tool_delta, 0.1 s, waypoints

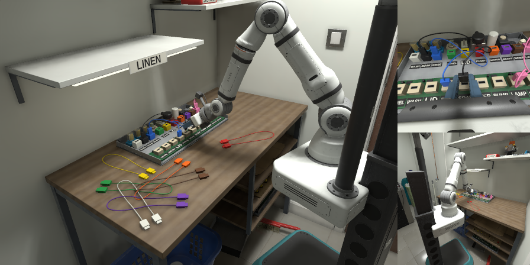R -71 574 1158, -65 58 49, 60 -1 80, 21. Base. Camera 651, -2 47 88, 100 4 0

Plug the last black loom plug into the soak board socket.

R493500505500500500479
